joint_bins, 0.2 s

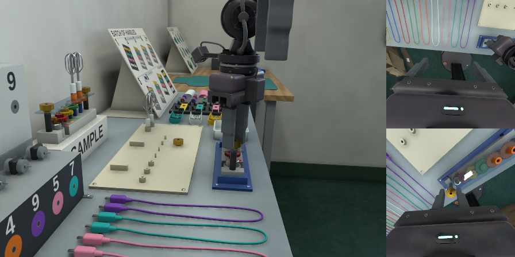R joints 106 13 -131 109 -50 3 -146, 390 -59 887, 0 0 -100, -54 -84 0, 29. L joints 153 18 -147 132 -33 29 -172, 366 131 1063, 0 0 -100, 0 -100 0, 110. Torso joints 786. Base. Camera 416 529 1082, 8 -95 -29, -100 -9 2

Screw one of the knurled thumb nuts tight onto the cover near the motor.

128 128 128 128 128 128 128 48 128 128 128 128 128 128 128 255 128 128 128 128
